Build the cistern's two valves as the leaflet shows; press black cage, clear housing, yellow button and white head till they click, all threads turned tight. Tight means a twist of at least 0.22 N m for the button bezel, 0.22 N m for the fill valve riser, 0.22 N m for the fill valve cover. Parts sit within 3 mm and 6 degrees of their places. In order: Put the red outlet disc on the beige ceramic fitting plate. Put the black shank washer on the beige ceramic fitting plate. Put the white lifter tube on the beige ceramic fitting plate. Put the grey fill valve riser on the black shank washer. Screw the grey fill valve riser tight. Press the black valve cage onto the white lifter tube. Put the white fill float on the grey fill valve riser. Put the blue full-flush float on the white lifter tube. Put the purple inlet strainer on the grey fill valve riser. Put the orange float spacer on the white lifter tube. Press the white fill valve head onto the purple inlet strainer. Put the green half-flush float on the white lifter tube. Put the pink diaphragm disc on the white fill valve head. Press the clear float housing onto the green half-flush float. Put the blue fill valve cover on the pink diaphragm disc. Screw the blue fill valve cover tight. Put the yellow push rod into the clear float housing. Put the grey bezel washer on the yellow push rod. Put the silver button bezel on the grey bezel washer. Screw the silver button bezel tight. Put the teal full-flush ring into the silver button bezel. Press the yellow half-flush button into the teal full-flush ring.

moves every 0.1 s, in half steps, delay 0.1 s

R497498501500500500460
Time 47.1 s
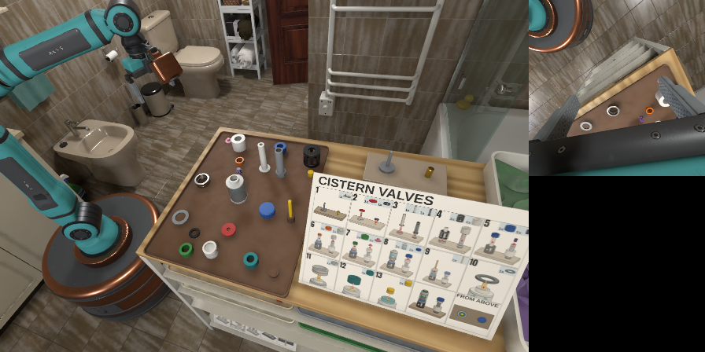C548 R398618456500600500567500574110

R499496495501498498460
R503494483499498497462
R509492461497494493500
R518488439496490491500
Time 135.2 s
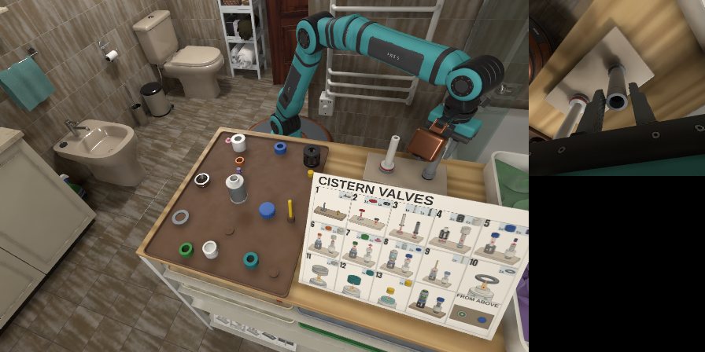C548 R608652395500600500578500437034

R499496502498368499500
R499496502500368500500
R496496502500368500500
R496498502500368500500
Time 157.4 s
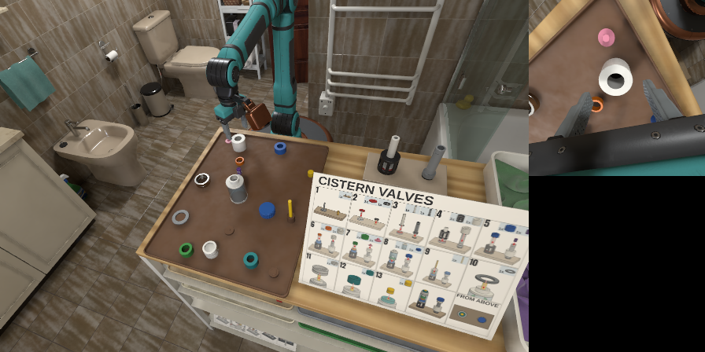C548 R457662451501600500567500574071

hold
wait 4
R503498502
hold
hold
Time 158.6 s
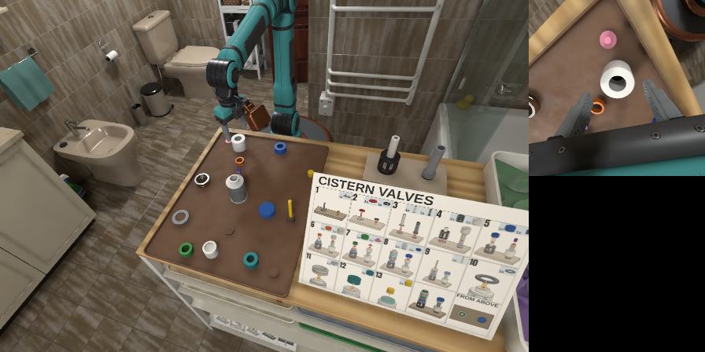C548 R457663451500600500567500574071

R501546503
R502548501
R501542503
R502530501
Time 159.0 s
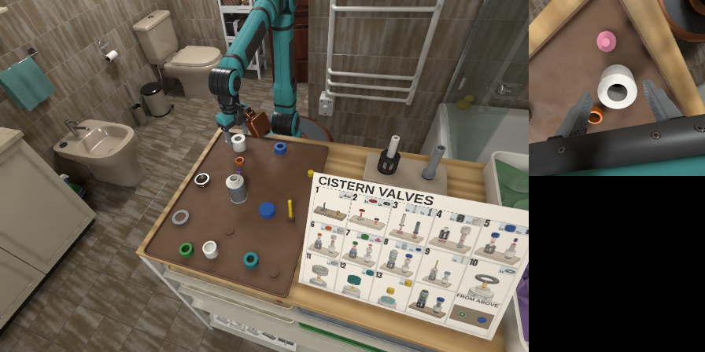C548 R457672451500600500567500574071

R501520503
hold
hold
hold
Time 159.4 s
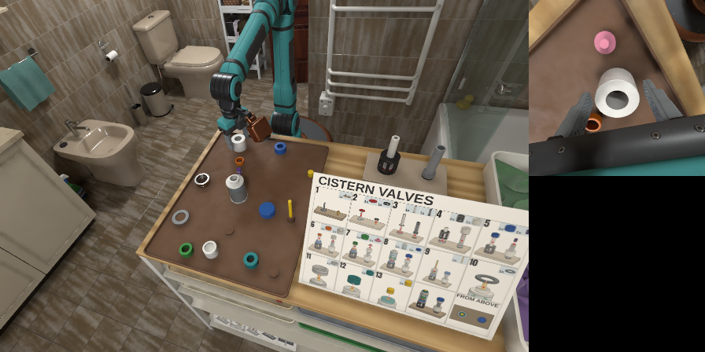C548 R457674451500600500567500574071

R502498501500500500471
hold
hold
hold
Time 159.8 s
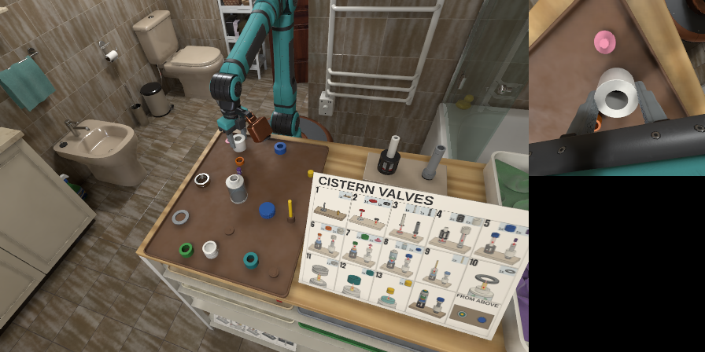C548 R457675451500600500567500574050

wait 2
R501486503500500500490
R501474503
R502454501
R509442501
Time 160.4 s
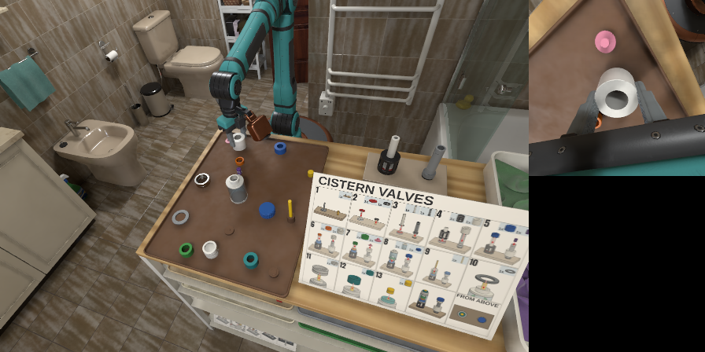C548 R457672451500600500567500574050

R528430491
R553428481
R581430469
R600434465
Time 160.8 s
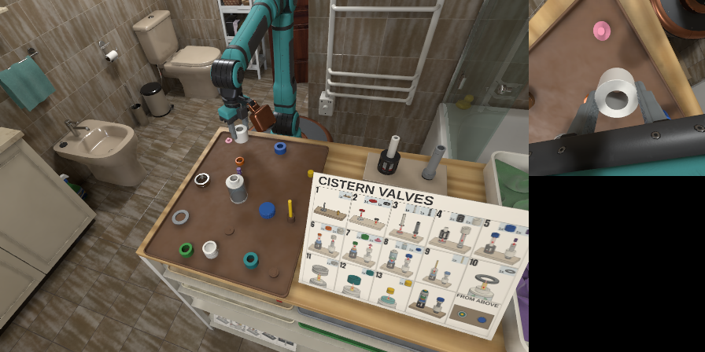C548 R464660448500600500567500574049

R612438460
R618444459
R620450455
R623454455
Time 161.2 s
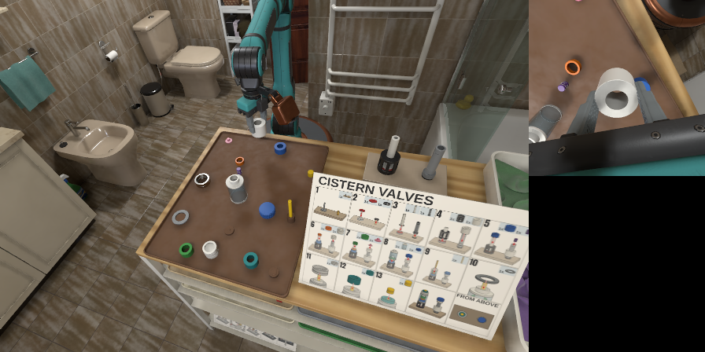C548 R483650441499600500567500574049

R623458455
R623462455
R623464455
R624466456
